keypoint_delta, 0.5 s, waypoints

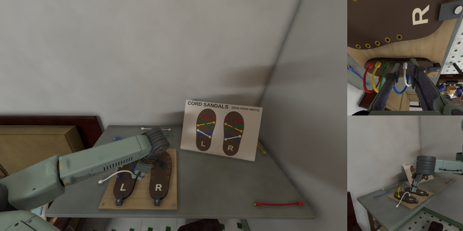R -154 527 347, -40 91 14, -17 7 -98, 23. Base. Camera 609, 0 54 84, 100 0 0

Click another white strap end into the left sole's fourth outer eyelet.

R486461494476488503532513508 B500500500
